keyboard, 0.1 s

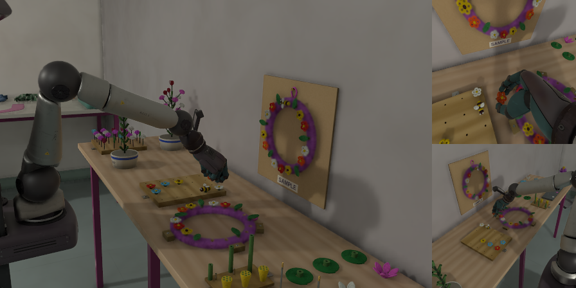R 4 452 1254, -6 86 51, 96 20 -22, 26, tips 15 26 124, 24 67 125, 6 67 125, -10 42 59, -22 41 54. Base. Camera 557, 1 26 96, 100 -3 0

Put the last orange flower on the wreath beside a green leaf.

> d2 f1 s19 k2 e3 j1 x15 thumb 1 1 0
